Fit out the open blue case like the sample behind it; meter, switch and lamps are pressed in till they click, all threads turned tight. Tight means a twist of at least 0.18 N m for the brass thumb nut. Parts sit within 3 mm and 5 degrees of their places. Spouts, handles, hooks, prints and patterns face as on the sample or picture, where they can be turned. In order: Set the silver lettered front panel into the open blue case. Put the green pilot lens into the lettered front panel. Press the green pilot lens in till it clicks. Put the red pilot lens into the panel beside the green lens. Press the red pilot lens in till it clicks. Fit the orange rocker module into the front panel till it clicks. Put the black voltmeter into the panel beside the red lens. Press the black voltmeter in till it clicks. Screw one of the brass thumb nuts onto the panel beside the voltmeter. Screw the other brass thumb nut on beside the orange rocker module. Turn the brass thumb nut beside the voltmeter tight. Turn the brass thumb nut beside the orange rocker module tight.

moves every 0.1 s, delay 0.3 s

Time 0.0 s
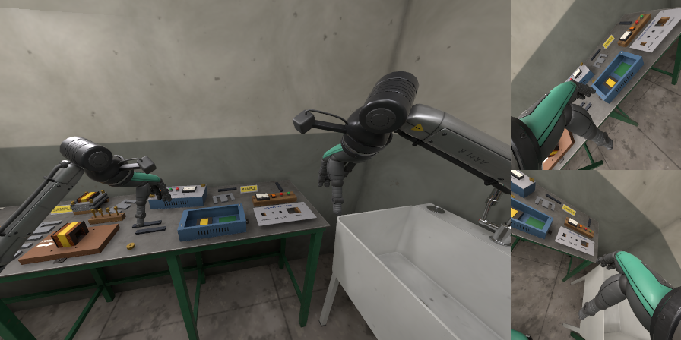C521 R542548335500600500512500599096t515488623i521606624m504606625r487607622l472604602e606538273 L430570353500600500488500401096t515512623i521394624m504394625r487393622l472396602e392572272

hold
B501500501
B504500502
R500500500 L500500500 B508501504
B513501506
B517501508
B521502510
B525502511
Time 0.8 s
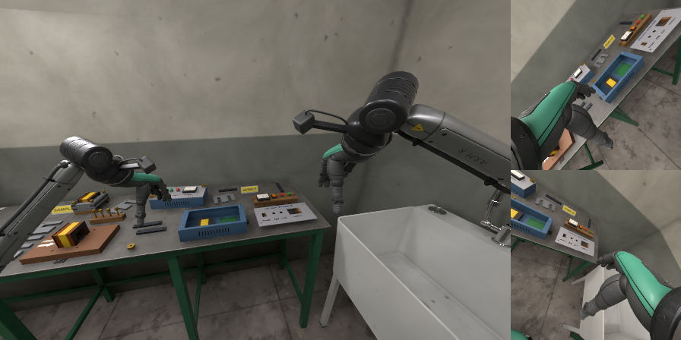C521 R542548335500600500512500599096t515488623i521606624m504606625r487607622l472604602e606538275 L430570354500600500488500401096t515512623i521394624m504394625r487393622l472396602e391572273

B529503513
B532503515
B534503517
B537503518
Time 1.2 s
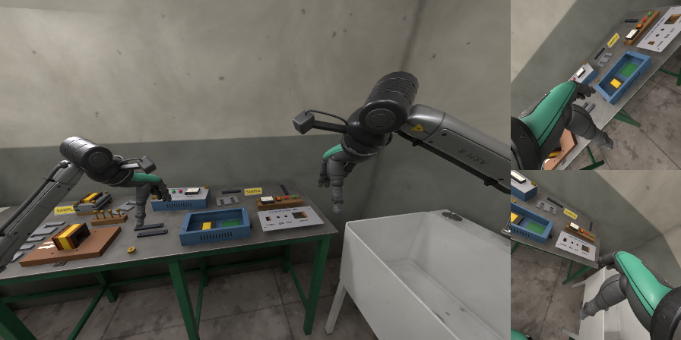C521 R542548335500600500512500599096t515488623i521606624m504606625r487607622l472604602e606538273 L430570353500600500488500401096t515512623i521394624m504394625r487393622l472396602e392572272

B540504519
B542504519
B543504520
B545504521
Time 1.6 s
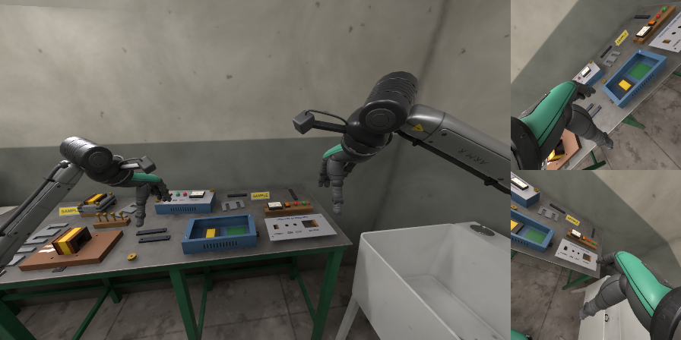C521 R542548335500600500512500599096t515488623i521606624m504606625r487607622l472604602e606538273 L430570353500600500488500401096t515512623i521394624m504394625r487393622l472396602e391572272

B546504522
B546504522
B545504521
B545505521
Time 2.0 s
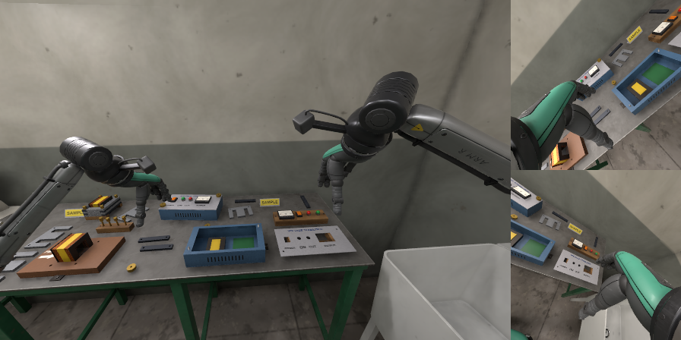C521 R542548335500600500512500599096t515488623i521606624m504606625r487607622l472604602e606538276 L430570353500600500488500401096t515512623i521394624m504394625r487393622l472396602e391572273

B544504521
B543504521
B541504519
B539504518
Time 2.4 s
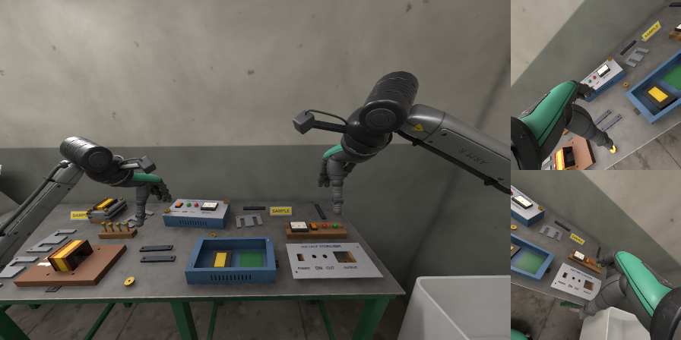C521 R542548335500600500512500599096t515488623i521606624m504606625r487607622l472604602e606538276 L430570353500600500488500401096t515512623i521394624m504394625r487393622l472396602e391572273

B536503517
B533503516
B530503514
B527502513
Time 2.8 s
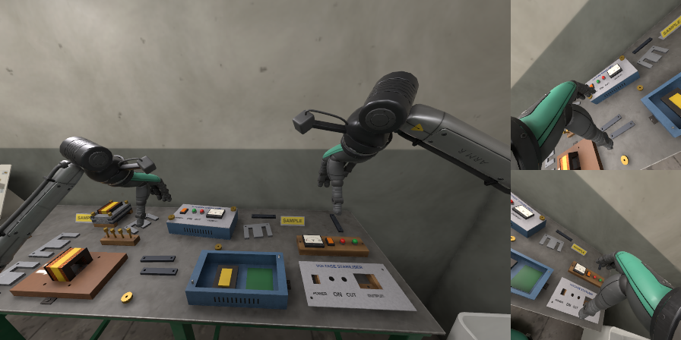C522 R542548335500600500512500599096t515488623i521606624m504606625r487607622l472604602e606538275 L430570353500600499488500401096t515512623i521394624m504394625r487393622l472396602e391572272

B523502511
B519502509
B515501507
B511500505
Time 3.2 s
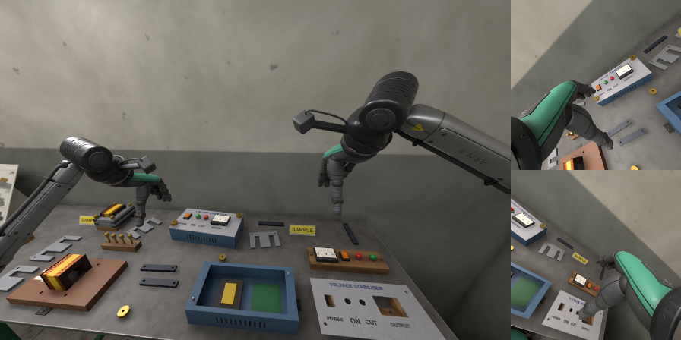C521 R542548335500600500512500599096t515488623i521606624m504606625r487607622l472604602e606538274 L430570353500600499488500401096t515512623i521394624m504394625r487393622l472396602e392572272

B507500503
hold
hold
hold
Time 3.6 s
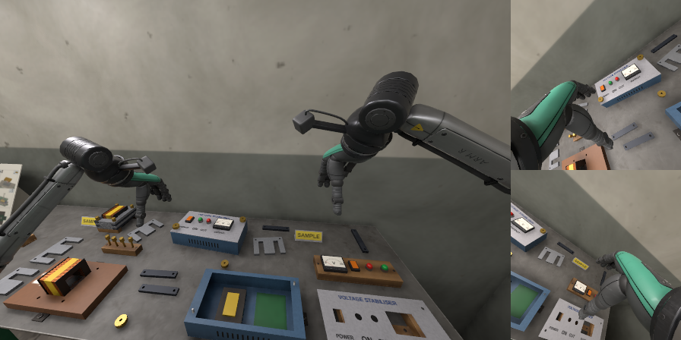C522 R542548335500600500512500599096t515488623i521606624m504606625r487607622l472604602e606538273 L430570353500600499488499401096t515512623i521394624m504394625r487393622l472396602e392572271

hold
Lr500504501
Li501500500m501500500r500524499l501512505
Li502500500m502500500r501558481l505543504
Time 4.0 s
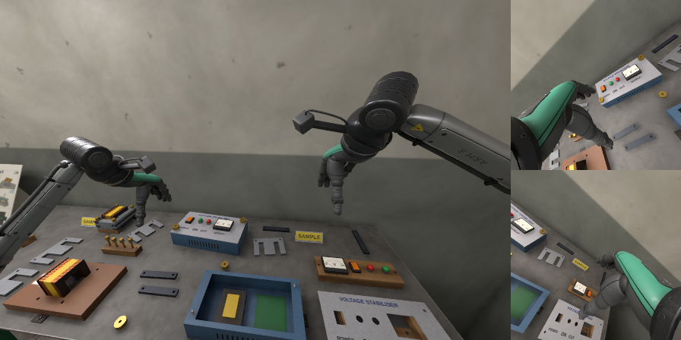C521 R542548335500600500512500599096t515488623i521606624m504606625r487607622l472604602e606538273 L430570353500600500488500401096t515512623i521394624m504394625r487393622l472396602e392572272

Lr502561455l507563481
Li502500500r502540450l506551455
Lr502513466l502524457
Ll500503475
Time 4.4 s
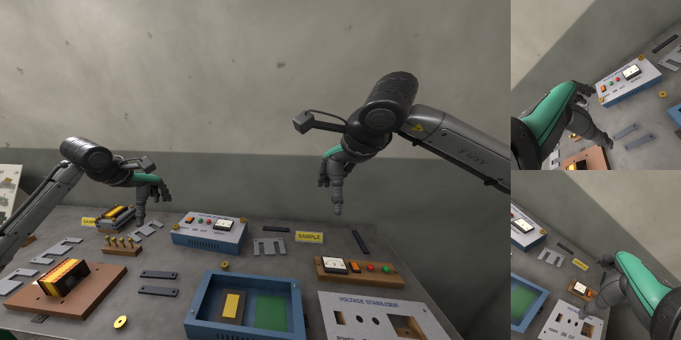C521 R542548335500600500512500599096t515488623i521606624m504606625r487607622l472604602e606538273 L430570353500600500488500401096t515512623i522395624m505394625r487435614l475423609e392572272

Ll500500494
Lr500499495l501499496
Rr500497501 Ll501499497
Ri501500500m501500500r500476499l501488505 Lr500500498l501500498
